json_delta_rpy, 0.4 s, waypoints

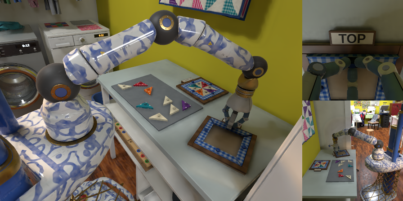R 472 -438 39, -1 1 -100, -53 -85 0, 9, tips 0 -13 146, 11 6 146, -11 6 147. Base. Camera -168 -445 520, 70 43 -57, 55 -83 4

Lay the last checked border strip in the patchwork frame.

{"arm": {"position": {"x": 1.7, "y": 1.1, "z": -8.0}, "grip": 0.00, "thumb": {"thumb_x": 0.0, "thumb_y": 5.0, "thumb_z": -2.6}, "index": {"index_x": -6.5, "index_y": -3.5, "index_z": -3.6}, "middle": {"middle_x": 6.2, "middle_y": -3.8, "middle_z": -3.1}}, "base": {"forward": 0.0, "left": -0.1, "turn_left": 0.0}}
